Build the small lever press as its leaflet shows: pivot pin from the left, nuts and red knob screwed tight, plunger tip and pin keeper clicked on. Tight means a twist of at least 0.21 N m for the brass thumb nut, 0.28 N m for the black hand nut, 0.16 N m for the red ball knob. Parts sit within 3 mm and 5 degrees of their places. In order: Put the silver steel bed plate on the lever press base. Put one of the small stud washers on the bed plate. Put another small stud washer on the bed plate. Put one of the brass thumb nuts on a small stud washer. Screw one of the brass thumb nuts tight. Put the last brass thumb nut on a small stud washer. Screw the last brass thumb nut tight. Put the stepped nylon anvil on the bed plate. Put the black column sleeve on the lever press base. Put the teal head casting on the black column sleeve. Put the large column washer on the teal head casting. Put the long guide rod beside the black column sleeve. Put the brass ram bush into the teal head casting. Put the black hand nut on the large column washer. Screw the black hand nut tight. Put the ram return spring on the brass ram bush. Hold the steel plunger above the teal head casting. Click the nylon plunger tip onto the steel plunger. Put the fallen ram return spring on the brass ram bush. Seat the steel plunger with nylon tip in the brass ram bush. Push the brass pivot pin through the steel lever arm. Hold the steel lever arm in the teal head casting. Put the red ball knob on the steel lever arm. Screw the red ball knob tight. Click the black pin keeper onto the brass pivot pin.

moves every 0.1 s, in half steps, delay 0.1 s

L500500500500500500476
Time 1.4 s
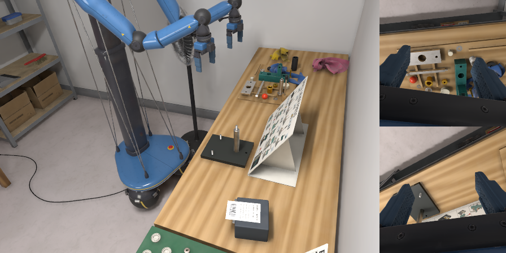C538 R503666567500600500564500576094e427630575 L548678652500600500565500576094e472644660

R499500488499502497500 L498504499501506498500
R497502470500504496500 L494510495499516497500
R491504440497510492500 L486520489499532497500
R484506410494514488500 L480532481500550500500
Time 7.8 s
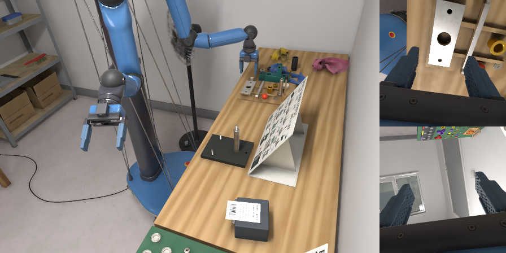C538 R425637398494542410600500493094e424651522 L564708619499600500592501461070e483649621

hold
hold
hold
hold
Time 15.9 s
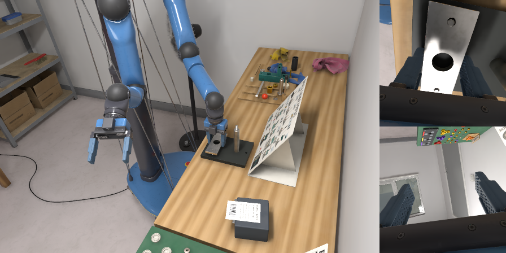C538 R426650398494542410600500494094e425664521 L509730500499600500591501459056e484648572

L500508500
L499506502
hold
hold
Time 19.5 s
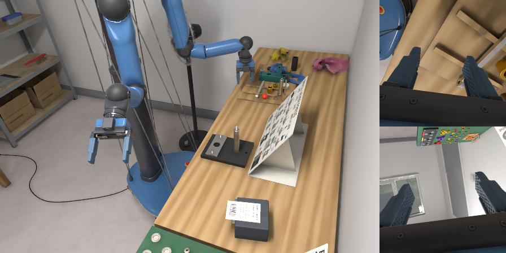C538 R426650398494542410600500494094e425664521 L559720619500600499600500499066e479663620

L550504613503490499500
L548504608503488499500
L543504599501490498500
L534504577501494498500
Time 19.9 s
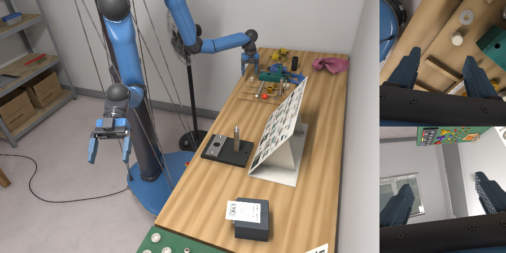C538 R426650398494542410600500494094e425664521 L569721643500600500600501507066e492660626

L521502548502496501500
L511500523
L503498508501498498500
hold
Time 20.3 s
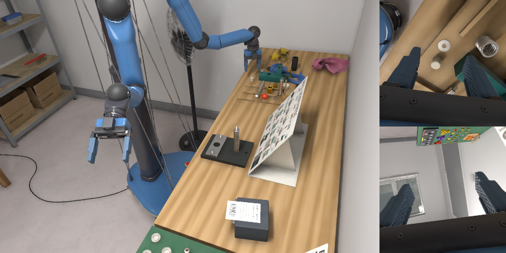C538 R426650398494542410600500494094e425664521 L574722655499600500599501511066e499657630

hold
L500500500500500500472
hold
hold
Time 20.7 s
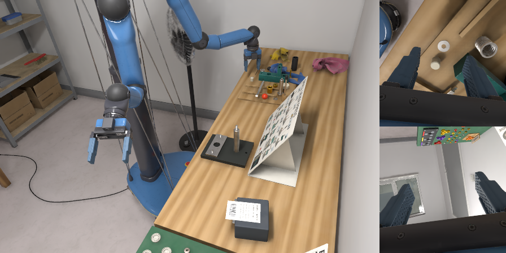C538 R426650398494542410600500494094e425664521 L574722655500600500599500512066e498658630

hold
hold
hold
hold
hold
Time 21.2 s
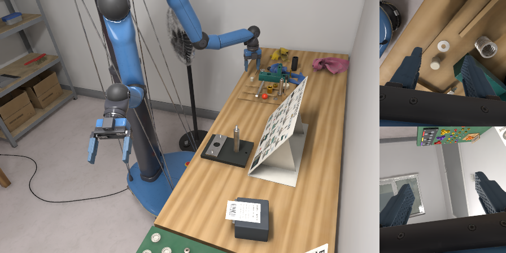C538 R426650398494542410600500494094e425664521 L574722655500600500599500511054e498658630

hold
hold
L500502500
L503516499
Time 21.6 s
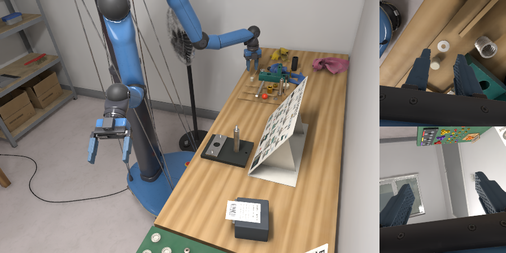C538 R426650398494542410600500494094e425664521 L574722655500600500599500511038e498658630

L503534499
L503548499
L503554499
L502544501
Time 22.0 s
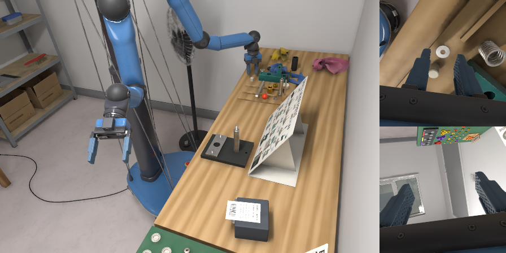C538 R426650398494542410600500494094e425664521 L575730655500600500599500512038e500657631

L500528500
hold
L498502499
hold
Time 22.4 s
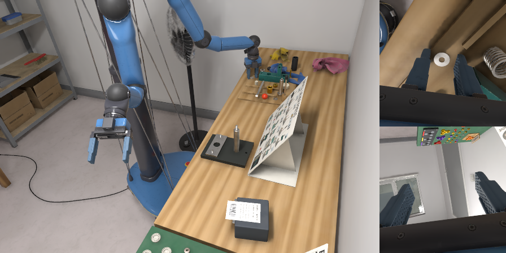C538 R426650398494542410600500494094e425664521 L575736655500600500599500512038e502656631

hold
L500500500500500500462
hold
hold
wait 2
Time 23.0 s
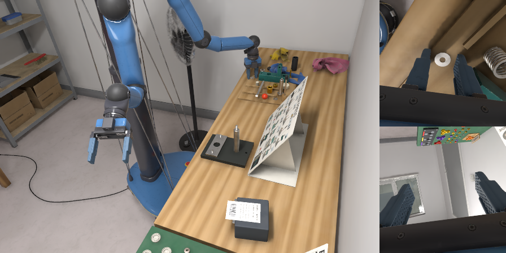C538 R426650398494542410600500494094e425664521 L575736655500600500599500512031e501656631

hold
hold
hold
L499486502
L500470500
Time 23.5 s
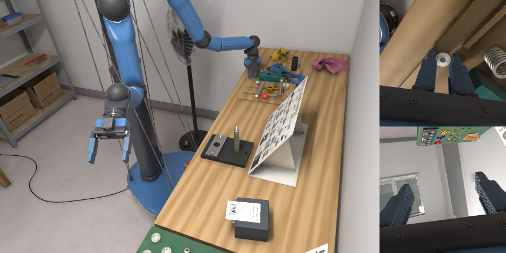C538 R426650398494542410600500494094e425664521 L575735655500600500599500512023e501656631

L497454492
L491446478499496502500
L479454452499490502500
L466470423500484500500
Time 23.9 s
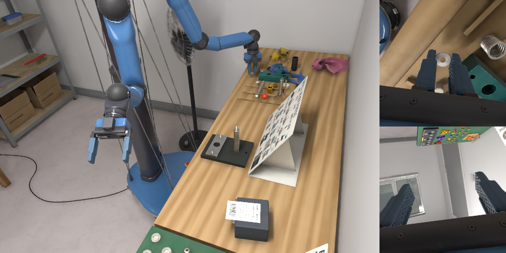C538 R426650398494542410600500494094e425664521 L574725651500600500599500514023e498658629

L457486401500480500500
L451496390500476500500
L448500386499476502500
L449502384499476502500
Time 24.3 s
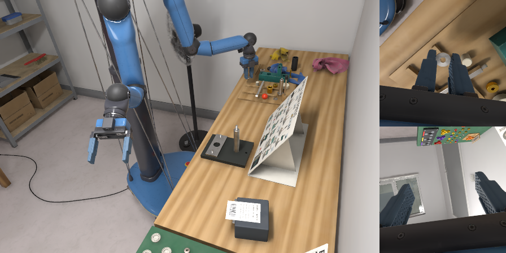C538 R426650398494542410600500493094e425664521 L564722629500600501596500530022e486662622

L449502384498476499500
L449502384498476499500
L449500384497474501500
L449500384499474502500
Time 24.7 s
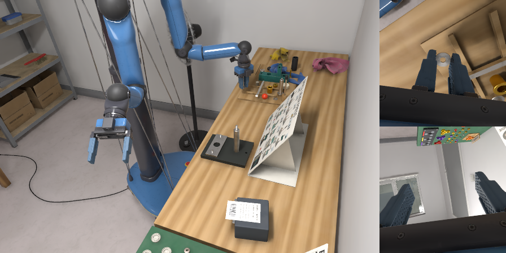C538 R426650398494542410600500493094e425664521 L553722604500600501588499547022e476663619

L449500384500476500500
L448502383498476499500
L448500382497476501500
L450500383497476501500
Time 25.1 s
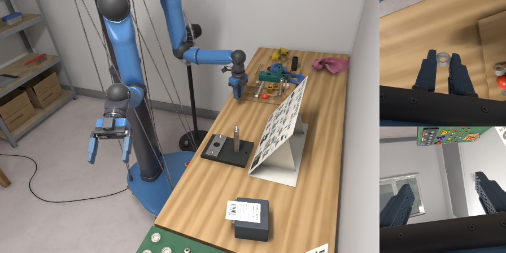C538 R426650398494542410600500493094e425664521 L542722578500600501578499562022e473663618

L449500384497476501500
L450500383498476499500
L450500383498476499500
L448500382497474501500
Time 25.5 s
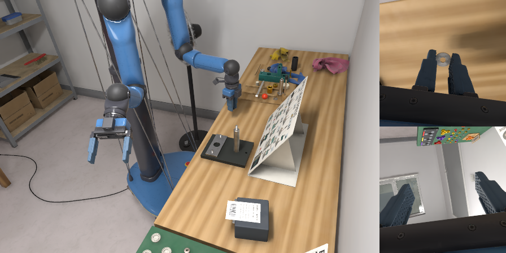C538 R426650398494542410600500493094e425664521 L532722552501600501566499576022e476663612

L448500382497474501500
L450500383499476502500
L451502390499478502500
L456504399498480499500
